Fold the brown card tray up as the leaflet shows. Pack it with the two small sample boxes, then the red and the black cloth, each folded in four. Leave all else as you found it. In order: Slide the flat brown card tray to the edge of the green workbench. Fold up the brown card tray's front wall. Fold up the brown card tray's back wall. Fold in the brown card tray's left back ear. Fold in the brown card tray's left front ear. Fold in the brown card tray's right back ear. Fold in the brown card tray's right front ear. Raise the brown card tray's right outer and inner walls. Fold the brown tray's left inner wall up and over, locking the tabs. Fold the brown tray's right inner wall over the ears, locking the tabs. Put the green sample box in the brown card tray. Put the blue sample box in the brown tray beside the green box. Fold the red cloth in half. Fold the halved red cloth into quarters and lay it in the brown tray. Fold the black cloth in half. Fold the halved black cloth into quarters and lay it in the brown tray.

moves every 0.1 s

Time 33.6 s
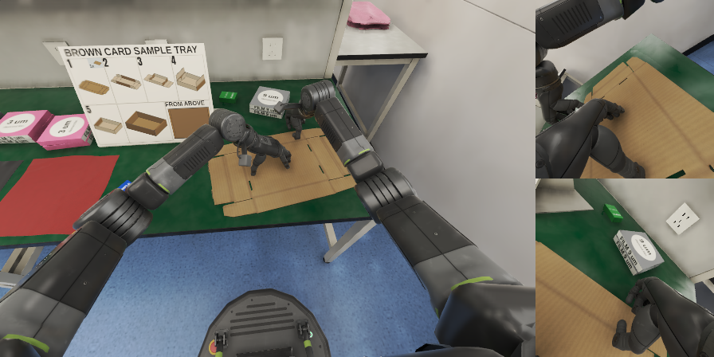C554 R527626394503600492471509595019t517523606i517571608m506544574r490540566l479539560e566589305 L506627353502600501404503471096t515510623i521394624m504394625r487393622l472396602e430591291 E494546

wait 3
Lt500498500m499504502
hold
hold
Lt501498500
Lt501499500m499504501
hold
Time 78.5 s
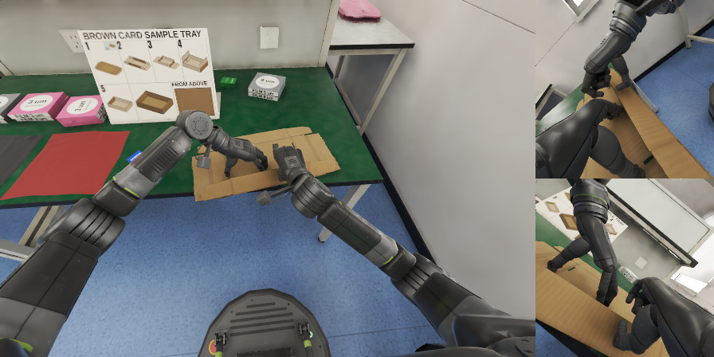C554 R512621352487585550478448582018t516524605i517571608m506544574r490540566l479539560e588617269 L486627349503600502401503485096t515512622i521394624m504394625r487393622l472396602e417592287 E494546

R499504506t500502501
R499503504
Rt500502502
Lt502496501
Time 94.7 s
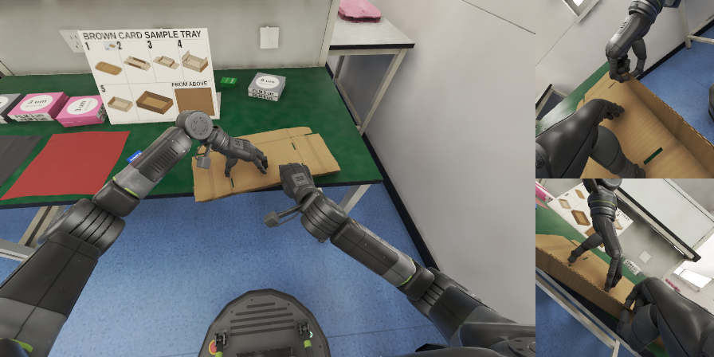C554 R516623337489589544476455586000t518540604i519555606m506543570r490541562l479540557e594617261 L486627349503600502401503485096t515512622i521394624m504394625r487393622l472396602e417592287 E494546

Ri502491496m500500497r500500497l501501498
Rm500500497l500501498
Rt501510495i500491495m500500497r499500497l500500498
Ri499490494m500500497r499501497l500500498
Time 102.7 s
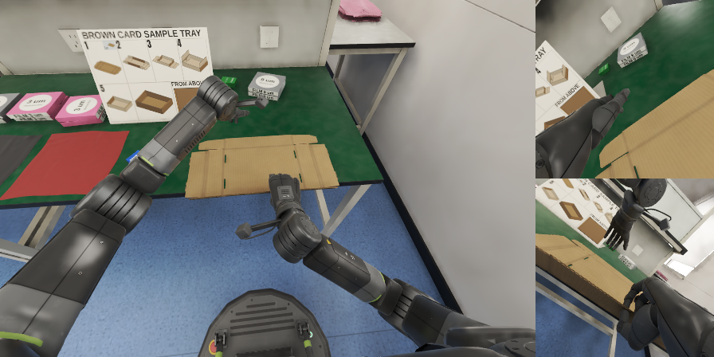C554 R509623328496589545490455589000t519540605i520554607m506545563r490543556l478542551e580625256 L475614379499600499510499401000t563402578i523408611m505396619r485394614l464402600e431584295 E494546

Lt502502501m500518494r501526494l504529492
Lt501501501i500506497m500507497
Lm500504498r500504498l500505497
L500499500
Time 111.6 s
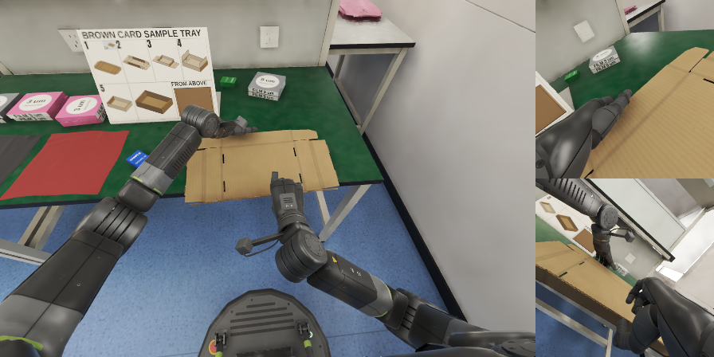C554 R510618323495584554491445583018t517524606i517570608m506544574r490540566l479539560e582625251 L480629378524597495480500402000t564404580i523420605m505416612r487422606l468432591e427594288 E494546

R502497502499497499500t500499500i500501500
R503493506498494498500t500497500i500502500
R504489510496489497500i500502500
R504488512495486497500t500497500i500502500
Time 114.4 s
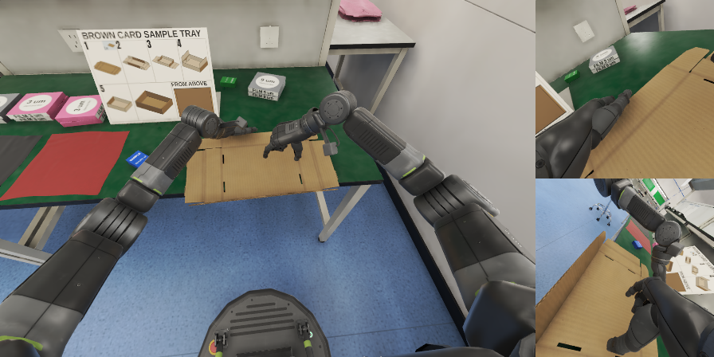C554 R514615355494599513400494501058t515497624i515597625m506544574r490540566l479539560e595585298 L480629378524597495480500402000t564404580i523420605m505416612r487422606l468432591e427594288 E494546

R498507509499488495500t500496500i500504500
R498506506500491496500
R499502502500494498500i500502500
hold
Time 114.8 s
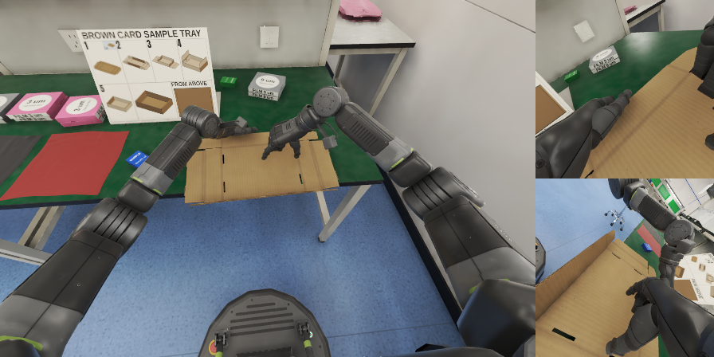C554 R514617358497599512401498489062t515494624i515599625m506544574r490540566l479539560e589584301 L480629378524597495480500402000t564404580i523420605m505416612r487422606l468432591e427594288 E494546

hold
R500499499
hold
R499502499
R499506499
R498510499
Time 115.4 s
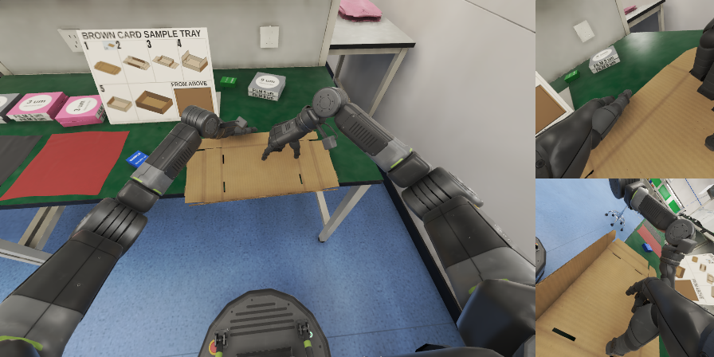C554 R514619358497599511401498489062t515494624i515599625m506544574r490540566l479539560e589584301 L480629378524597495480500402000t564404580i523420605m505416612r487422606l468432591e427594288 E494546

R498512499
R498512498
R498512498
R498509499
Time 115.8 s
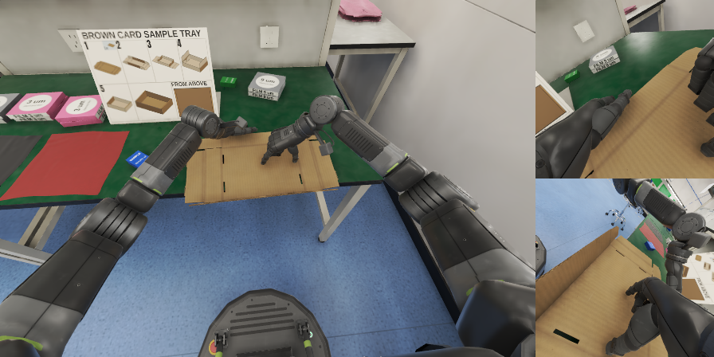C554 R513624357497599512401498489062t515494624i515599625m506544574r490540566l479539560e588586300 L480629378524597495480500402000t564404580i523420605m505416612r487422606l468432591e427594288 E494546

R498505499
hold
R500501499
Rt501502501
hold
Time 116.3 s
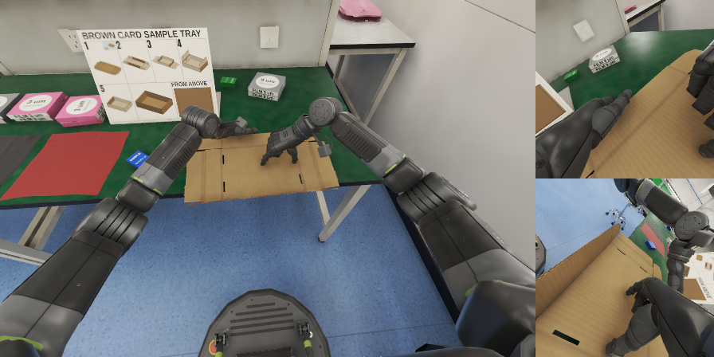C554 R513624358497599512401498489063t515493624i515599625m506544574r490540566l479539560e588587300 L480630378524597495480500402000t564404580i523420605m505416612r487422606l468432591e427594288 E494546

hold
hold
L500498497
Rt501502500 L500498496
L500499494
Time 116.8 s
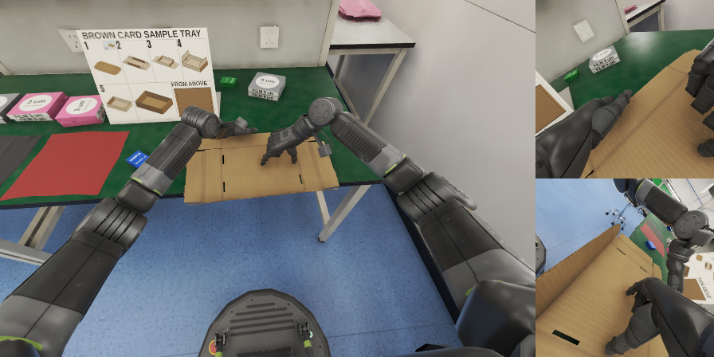C554 R513624358497599512401498489062t515494624i515599625m506544574r490540566l479539560e588587300 L480629378524597495481500402000t564404580i523419605m505416612r487422606l468432591e427594287 E494546

R500500499 L501499494
hold
Rt500503501
hold
hold
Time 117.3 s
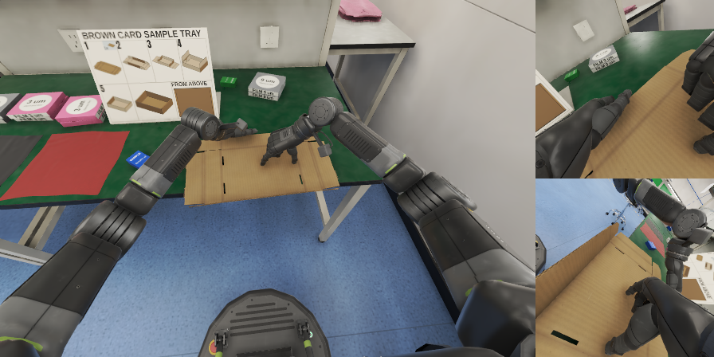C554 R513624358497599512401498489062t516494625i515600625m506544574r490540566l479539560e588586300 L480630376524597495481500402000t564404580i523419605m505416612r487422606l468432591e426595287 E494546

R500502499
R500505499i499499500
R500508500 Li500502499
R500509500
R500510500t499503500
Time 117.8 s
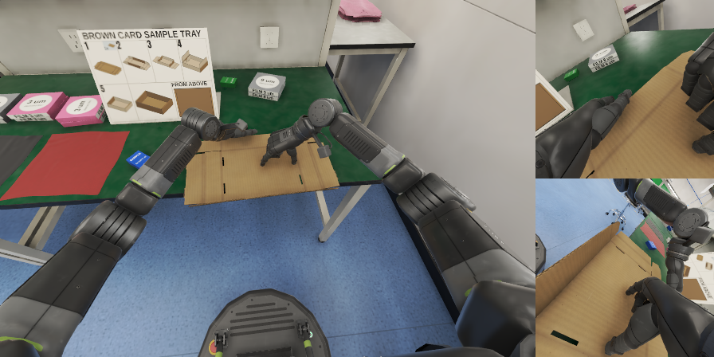C554 R513625358497599512401498489063t516494624i515600625m506544574r490540566l479539560e588587300 L480630376524597495481500402000t564404580i522419605m505416611r487422606l468432591e426595287 E494546

R500510500 Li501502499
R500511500
R501511500i499499500
R501512500t498504501
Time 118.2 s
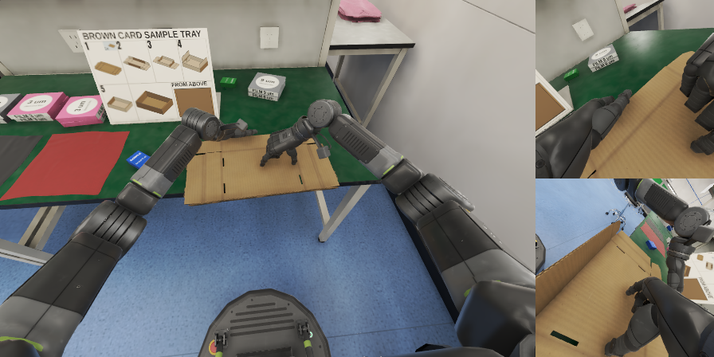C554 R512626358497599512401498489063t516493624i515600625m506544574r490540566l479539560e587587301 L480630377524597495481499402000t564404580i523419605m505416611r487422606l468432591e426595287 E494546

Li501502499
R501512500t498505501
L500497500
R501512500t497505501
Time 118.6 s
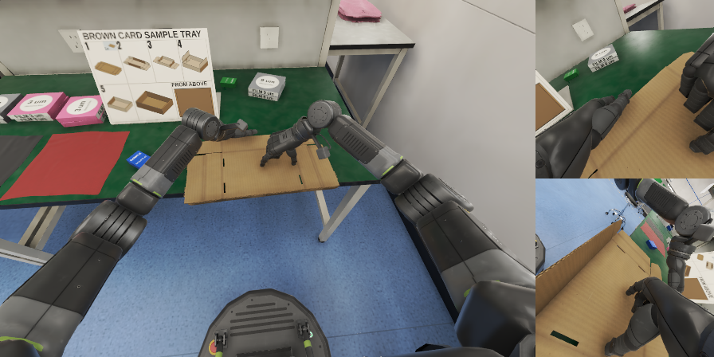C554 R512627359497599512401498489063t516493624i515599625m506544574r490540566l479539560e587588301 L480630377524597495480499402000t564404580i523419606m505416611r487422606l468432591e426595288 E494546

Rt497506502i499499501 Li501502498
hold
hold
Rt497503500i500499500
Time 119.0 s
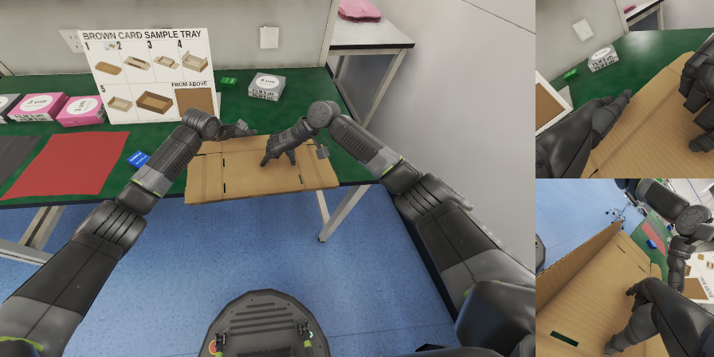C554 R512627359497599512401498489063t516493625i514599626m506544574r490540566l479539560e587588301 L480630377524597495480500402000t564404580i524419606m505416611r487422606l468432591e427595288 E494546

Rt499509502i501492502m500500498r500500499l500500499 L500496499i500503497m500500501
Rt499518503i501482503m500500497r500500497l501500497 L500493497
R502513500t499523503i501478502m500500497 L500490495501499499500
Rt499524503i501478502m500500497r500500497l501501497 L500488495
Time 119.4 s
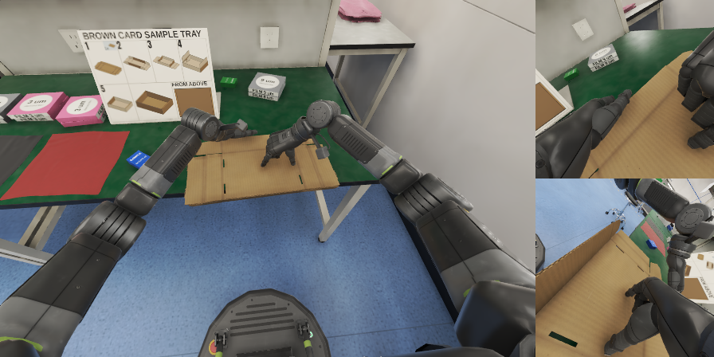C554 R512627359497599512401498490060t517494625i515594627m506544572r490540564l479539557e587588301 L480630376524597494481499402000t564404580i523419605m505416611r487422606l468432591e426595287 E494546

R502513499t499524502i501480501m500500497r500500497l501500497 L501486496
Rt499521502i501484501m500500497r500500497l500500498 L501486496
Rt499519502i501487501m500500497r500500497l500500498 L501486496
Rt499516502i501490501m500500497r500500497l500500498 L501487494i500504497
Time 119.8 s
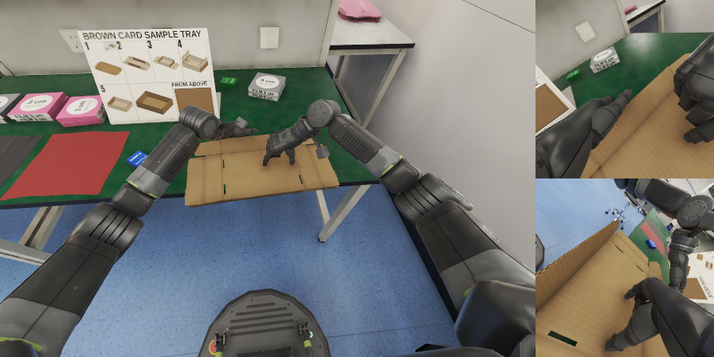C554 R512627359497599512401498490055t516497625i514589627m506544568r490540560l479539554e587587301 L481626374524597495482500402000t564404580i523419605m505416612r487422606l468432591e425595287 E494546

Rt499513502i501493501m500500497l500501498 L501488492
Rt499512502i501494501m500500497r500501498l500501498 L501490490
Rt499511501i501495500 L501492489e491501496
Rt499512501i501493500m500501498l500501499 L501494488i500505498
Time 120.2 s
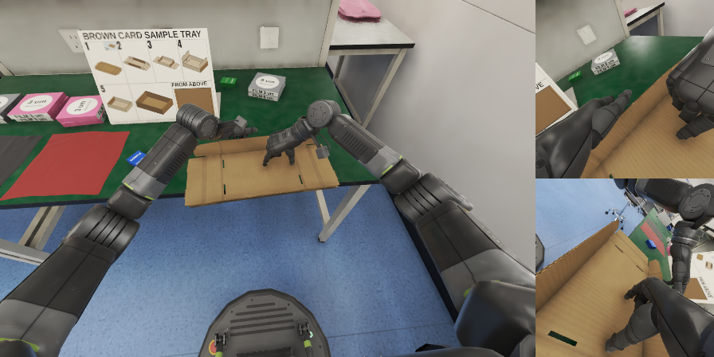C554 R512627359497599512401498490055t516497626i514589628m506544564r491541557l479540552e587587301 L481623371525597495482500402000t564404580i523419604m505416612r487422606l468432591e422596286 E494546

Rt499514502i501492501r499501499 L501496488
Rt499513502i501493501l500501499 L502497487
Rt499510501i501497500r499501499 L502498487
Rr500501499 L502499486i501506498
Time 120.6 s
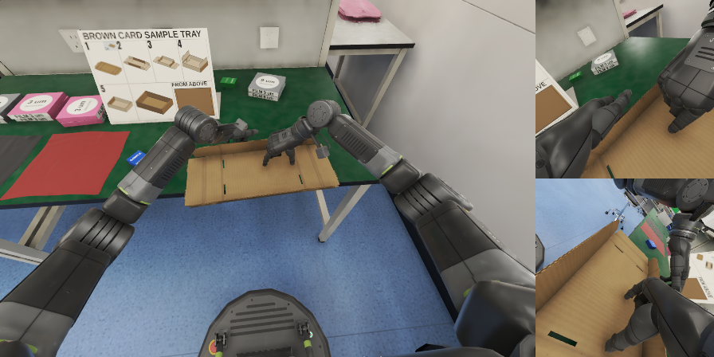C554 R512626359497599512401498490056t516496625i514590627m506545563r490542556l478541551e587587301 L482622367525597496482501402000t564404580i523418604m505416612r487422606l468432591e420597284 E494546

Rt499511501i501496500r500502499 L501500485
Rt499509501i501498500 L501502484
Rt499507501i501501500 L502504485i500506499
Rt499505501i501503500m500500501r500500501l500500501 L502505486
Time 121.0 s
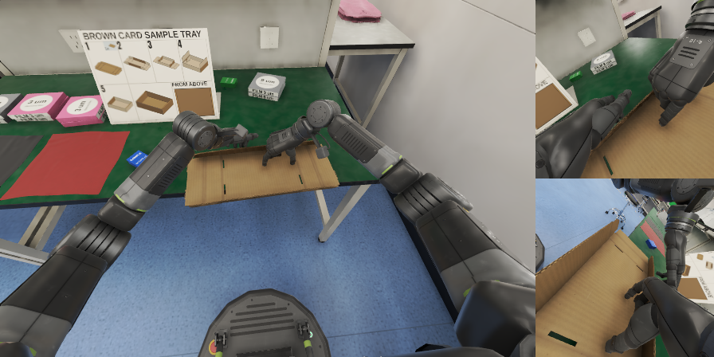C554 R512627359497599512401498490056t516496625i515590627m506545563r490543556l478542551e587587301 L482622362525597496482501402000t564404580i524420604m505416612r487422606l468432591e418599281 E494546

R502514498499500500500t499503501i501504500m500500502r500499502l501499502 L501506488
Rt499502500i501505499m500499504r500498503l501499503 L500509489i500502501
Rt499501500i500506499m500499504r500498504l501499503 L501511490i500497502m500503499
Rt499502500i500504499m500499503l500499503 L500511492i500495502m500504499
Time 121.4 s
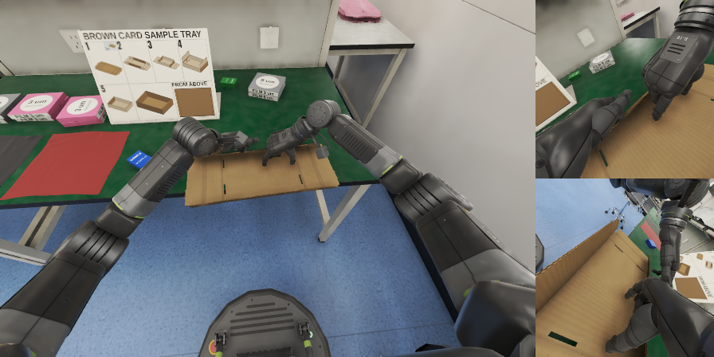C554 R512627359497599513400499490056t516496625i514591627m506544567r490541559l479540554e587588301 L483623358525597497481502402000t564404580i523424604m505413611r487421606l468432591e417601279 E494546

Rt500502500i501504499m500500502r500500502 L500510493m500505499
Rt500502500i501503500m500500502r500500502 Lm500506500
R502514499t500501500m500500502l501500501 Lm500507500r500502500
Ri501504499m500500502r500500502l501500502 Li499498500m501508499r500503500
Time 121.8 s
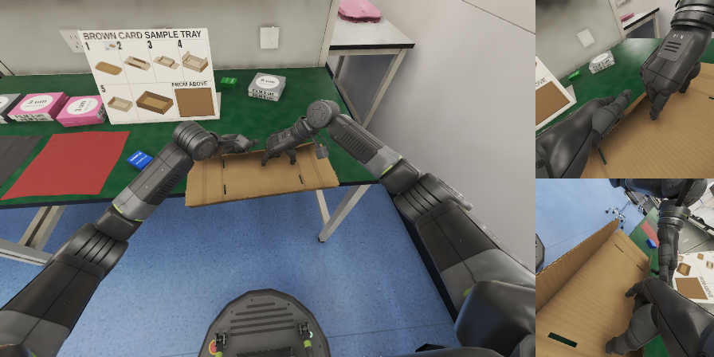C554 R512627359498599513401499490060t515494624i514595626m506544570r490541562l479540556e587588301 L483624357525597498481503402000t564404580i523421605m504412611r487420606l468432591e417601278 E494546

Rm500500502 Lm501508499
R503514499 Lm501509499
Rt500502501m500500502r500499501l500500501 Lm500509499
Li500498501m500510499r500503500
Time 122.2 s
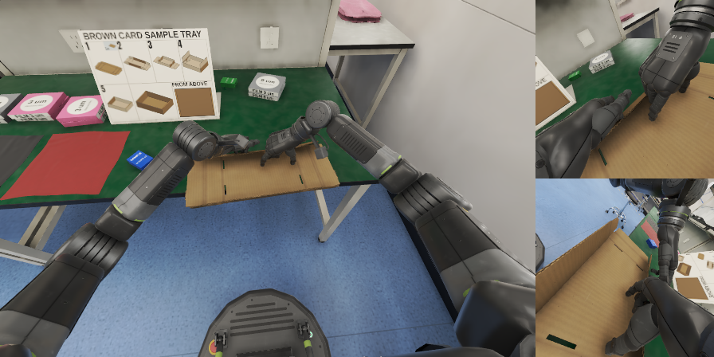C554 R512627359498599513400499490061t515494624i515596625m506544572r490541564l479540557e586588301 L483624358525597498481503402000t564404580i523419605m505413611r487421605l468432591e417601278 E494546

Rt500501500i500502500
Rr500500501 Li501500500m500510500
Rl500500501 L499505502m500510500r501502500
L497500511497499501500i500501500m500510499
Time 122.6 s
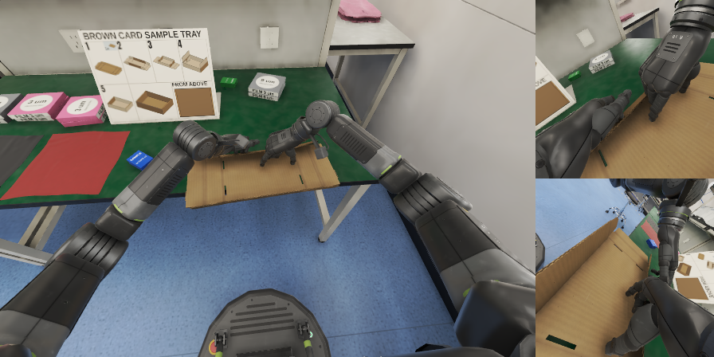C554 R512627359498599513401499490061t515494624i515597626m506544573r490540565l479539558e586588301 L483624358525597498481503402000t564404580i523419605m505415611r487423605l468432591e417601279 E494546

L496497518m500509499r500499500
L495498520
L495501519m500502500
R503515499 L496504518m500500501r500499500
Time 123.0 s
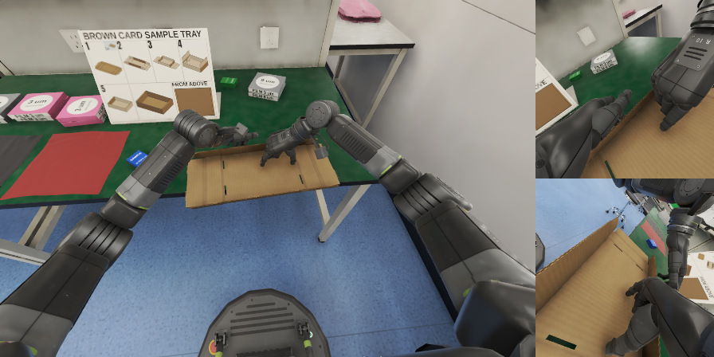C554 R512627359498599513401499490061t515494624i515597626m506544573r490540565l479539559e586588301 L482622365525597496482501402000t564404580i523419605m505423610r487422605l468432591e420598283 E494546

Rm500500501 L496505517m500499501
L496507517m500495501
L497507516m500494500
L498509514m500495500
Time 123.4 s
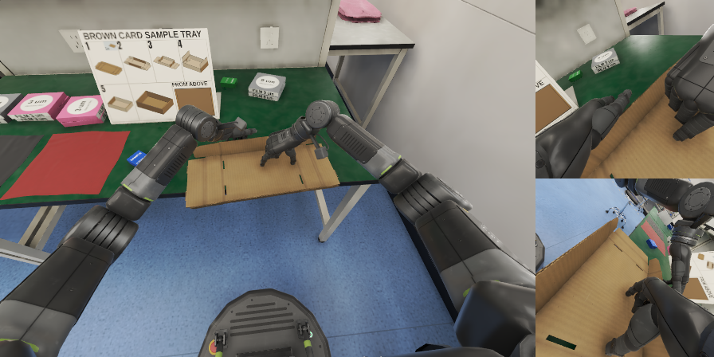C554 R512627359498599513401499490061t515494624i515597626m506544573r490540565l479539559e586588301 L481624372525597495482500402000t564404580i523419605m505419611r487422605l468432591e423596286 E494546

L491508509
L480505504
L467502499
L460501495
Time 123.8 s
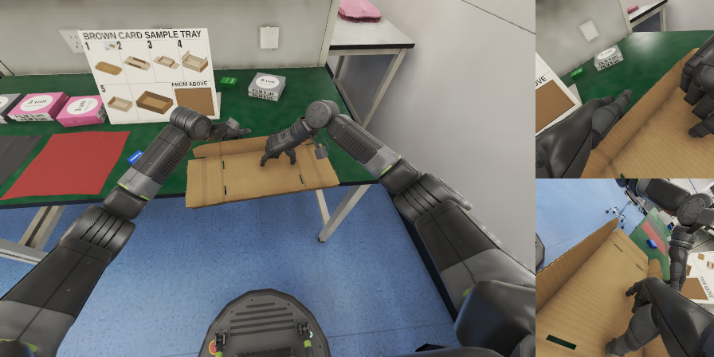C554 R512627359498599513401499490061t515494624i515597626m506544573r490540565l479539559e586588301 L474627374524597496482500402000t564404580i523419605m505416611r487422605l468432591e420596285 E494546

L457501493e470498486
L456500492
L457500493
L460500493
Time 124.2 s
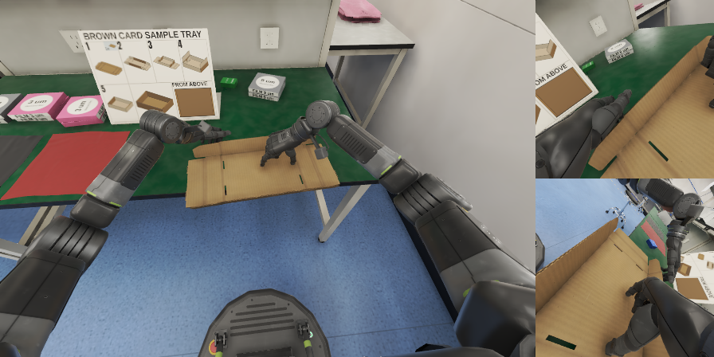C554 R512627359498599513401499490061t515494624i515597626m506544573r490540565l479539559e587588301 L456627371524597496482500402000t564404580i523419605m505416611r487422605l468432591e409595279 E494546

L465500494
L470500495
L479500496
hold
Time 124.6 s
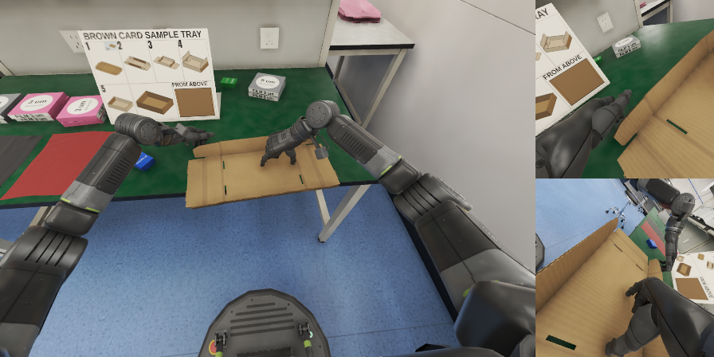C554 R512627359498599513401499490061t515493624i515596626m506544573r490540565l479539559e587588301 L444627368524597496482500402000t564404580i523419605m505416611r487422605l468432591e402594274 E494546

L498500500
hold
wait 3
L501501501
L502501502
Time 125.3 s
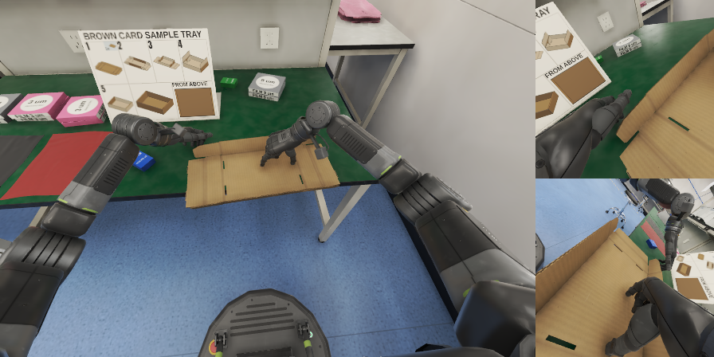C554 R512627359498599513401499490061t515493624i514596626m506544573r490540565l479539559e587588301 L444627368524597496482500402000t564404580i523419605m505416611r487422605l468432591e402594274 E494546

hold
hold
hold
L500501492500498503500
L499501484500496505500
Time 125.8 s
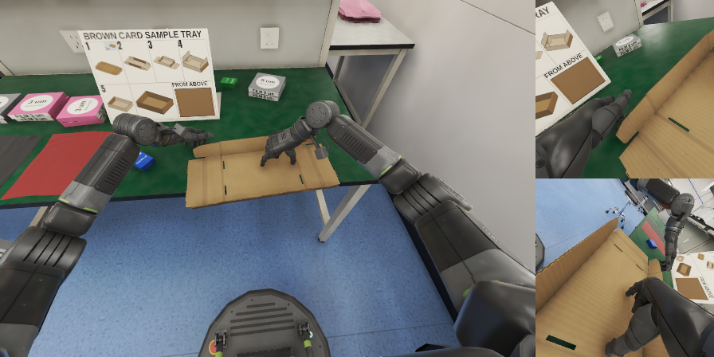C554 R512627359498599513401499490061t515493624i515596626m506544573r490540565l479539559e587588301 L444627368523597496483500401000t564404580i523419605m505416611r487422605l468432591e402595274 E494546

L501499480500493505500
L505495482500490502500
L509493482500488501500
L510492483500487500500
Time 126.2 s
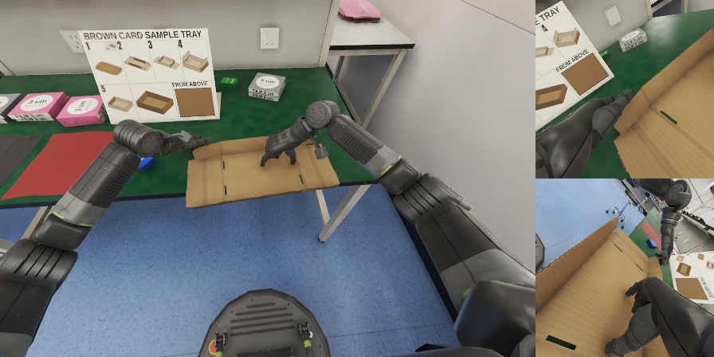C554 R512627359498599513401499490061t515493624i514596626m506544573r490540565l479539559e587588301 L445626360520598499495500400000t564404580i523419605m505416611r487422605l468432591e399597269 E494546

L513492484500488500500
L515493485499488500500
L517493486499488500500i500501499
L519494488500487500500
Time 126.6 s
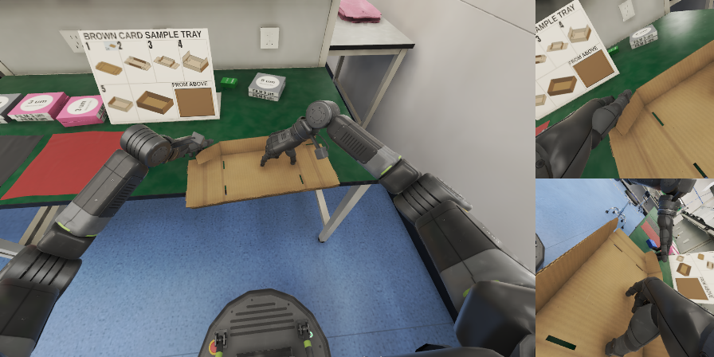C554 R512627359498599513401499490061t515493624i514596626m506544573r490540565l479539559e587588301 L450623354520598502512500401000t564404580i523419605m505416611r487422605l468432591e400600267 E494546

L520494489500487500500
L522495491500488501500i501501500
L523495493499488501500
L524496496499488500500
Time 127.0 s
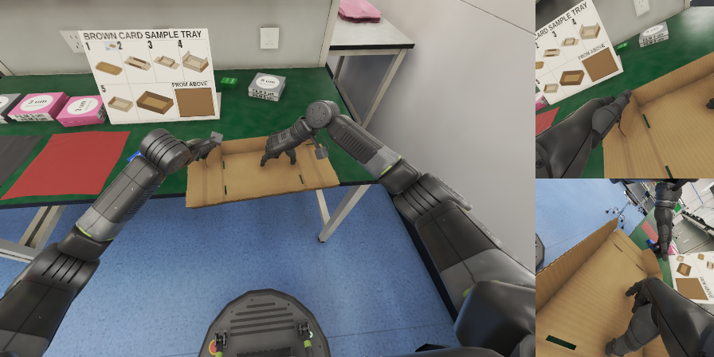C554 R512627359498599513401499490061t515493624i514596626m506544573r490540565l479539559e587588301 L458621350519598506529500404000t564404580i523420605m505416611r487422605l468432591e407603270 E494546

L524497498500487500500
L524498500500488500500
L523499501e520501513
L520500503499497501500
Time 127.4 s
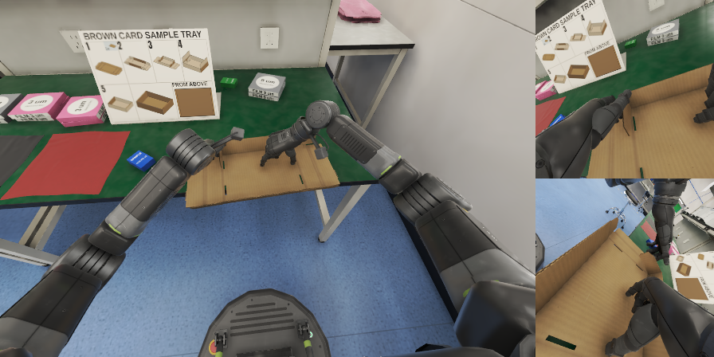C554 R512627359498599513401499490061t515493624i514597626m506544573r490540565l479539559e586588301 L467620350518598509543500410000t564404580i524420605m505416611r487422605l468432591e416605274 E494546

L517500504i499500500
L515501505500500500500
L509501504
hold
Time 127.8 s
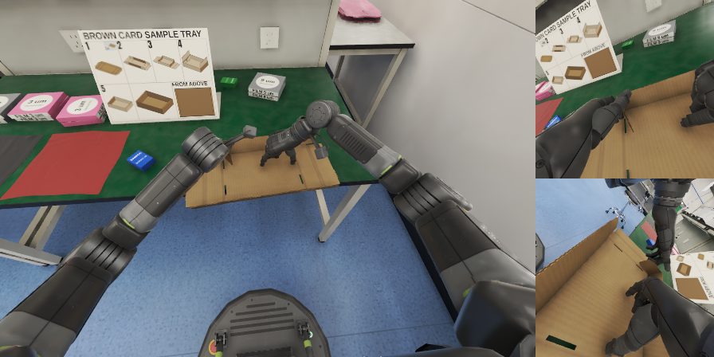C554 R512627359498599513401499490061t515494624i514597626m506544573r490540565l479539559e586588301 L473620351518598509544500410000t564404580i523420605m505416611r487422605l468432591e420604277 E494546

hold
hold
L495500499
L489499498
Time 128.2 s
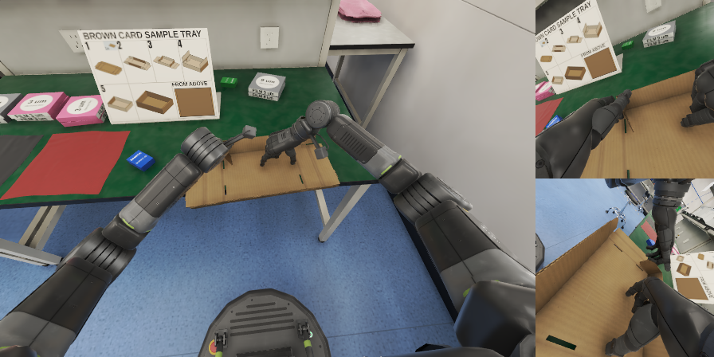C554 R512627359498599513401499490061t515494624i514597626m506544573r490540565l479539559e586588301 L472620351518598509544500410000t564404580i523420605m505416611r487422605l468432591e420605277 E494546

L481498497i501499500
L476498496
L473498495
L474497494
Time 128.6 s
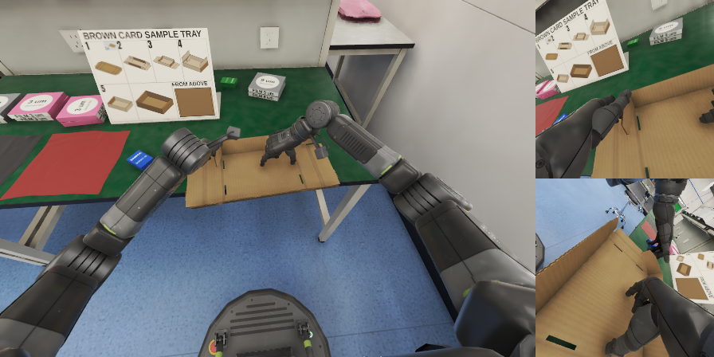C554 R512627359498599513401499490061t515494624i514597626m506544573r490540565l479539559e587588301 L463619349518598509544500410000t564404580i523419605m505416611r487422605l468432591e414604273 E494546

L475495494499501501500i500501500
L478495493499502502500
L480495490498503503500e481492492
L482494486498503504500
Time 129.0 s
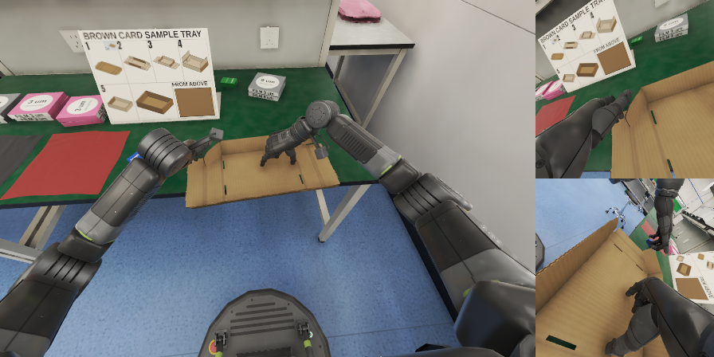C554 R512627359498599513401499490061t515494624i514597626m506544573r490540565l479539559e587588301 L454617345515599507541500409000t564404580i523420605m505416611r487422605l468432591e406603269 E494546

L483493481498503505500
L485493479498503505500
L489494481498503504500
L493495486498502502500
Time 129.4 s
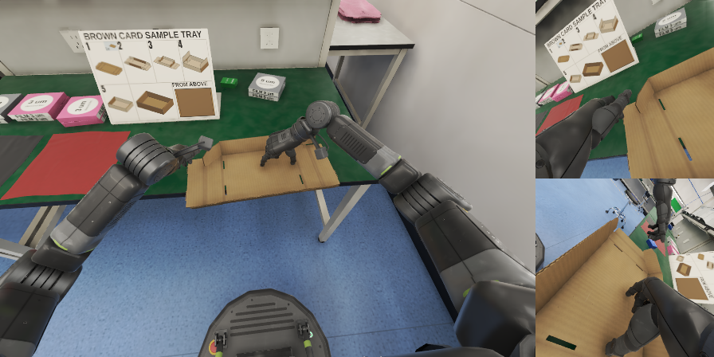C554 R512627359498599513401499490061t515493624i514597626m506544573r490540565l479539559e587588302 L448614337510599504538500407000t564404580i523420605m505416611r487422605l468432591e400601265 E494546

L496497492499501501500
hold
hold
hold
Lt502503501i500499502
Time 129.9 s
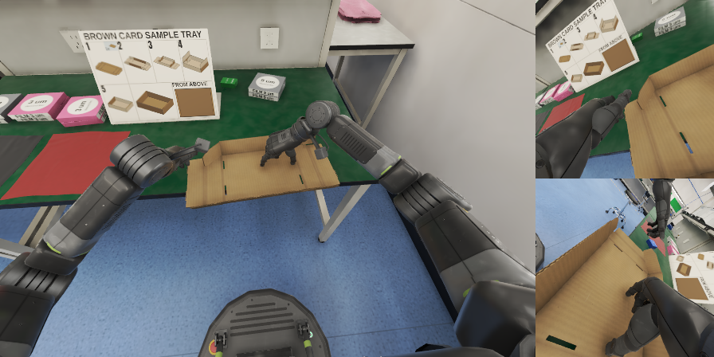C554 R512627359498599513401499490061t515493624i514597626m506544573r490540565l479539559e587588302 L447614336509599504537500407000t565404580i523420605m505416611r487422605l468432591e398600264 E494546

Lt511521514i499494512m500497504r500498502l500500501
Lt506553533i498484519m499490509r500493508l501495507
Lt478579541i498477514m499483512r500482514l502483514
Lt443585528m499483509r501480512l502468509
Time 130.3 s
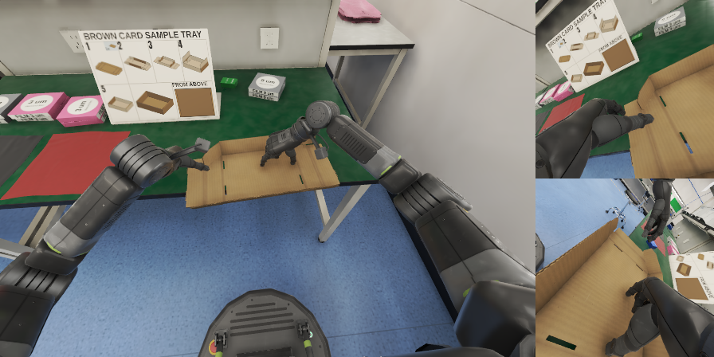C554 R512627359498599513401499490061t515493624i514597626m506544573r490540565l479539559e587588302 L447614336509599504537500407054t561469620i522398624m504401623r487408618l470418603e399600264 E494546

Li499493501m500491504r501484507l502469501
Lt468528499m500495502l502484498
Lt490510497r500496501
Lt496504498r500497500
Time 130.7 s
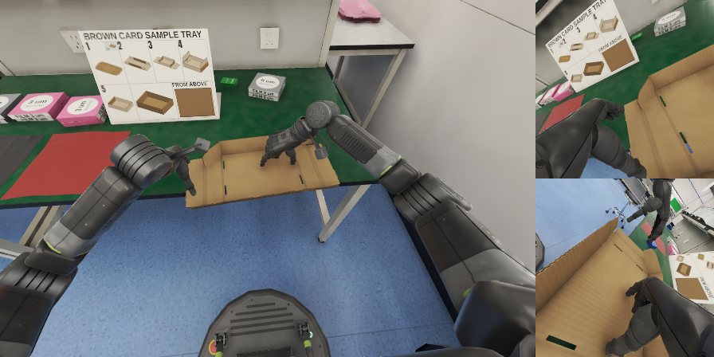C554 R512627359498599513401499490061t515493624i514597626m506544573r490540565l479539559e587588302 L447614336509599504537500407096t517511623i521394624m504394626r488395622l471396602e399600264 E494546

L502500494499499502500t498502499
L506501482498496504500l501501501
L509502476497493506500
L508503478496493507500l500499500
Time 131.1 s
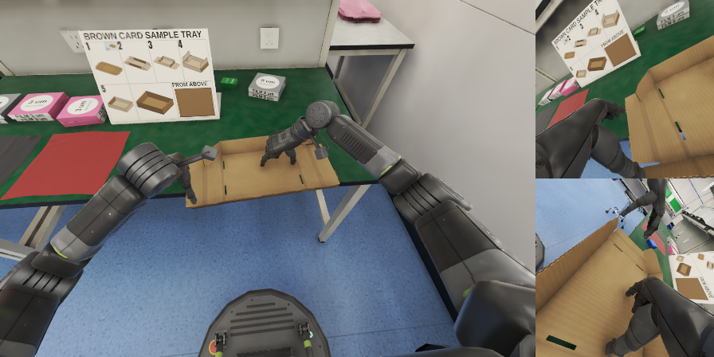C554 R512627359498599513401499490061t515493624i514597626m506544573r490540565l479539559e587588302 L449615329504600502543500410096t515513623i521395624m504393626r488394622l472396603e400602265 E494546

L506509485497495506500
L504518490498497503500
L502524498
L501521508
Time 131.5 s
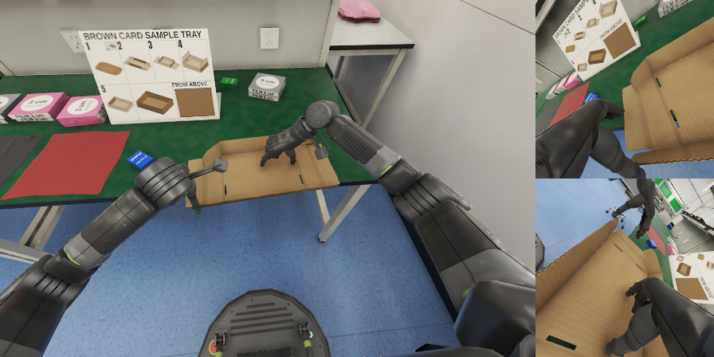C554 R512627359498599513401499490061t515493624i514597626m506544573r490540565l479539559e587588302 L450621326500600500546500411096t515513623i521395624m504393626r488394622l472396603e402604264 E494546

L499512516e500499502
L499502518e500495508
L498496519
L499494519
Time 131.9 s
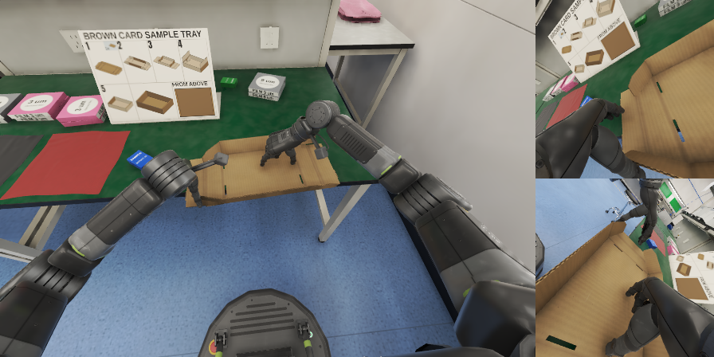C554 R512627359498599513401499490061t515493624i514597626m506544573r490540565l479539559e587588302 L449622332500600499546499411096t515513622i521395624m504393626r488394622l472396603e403603266 E494546

L501493519t500498501
L503493518
L506493518
L507493518
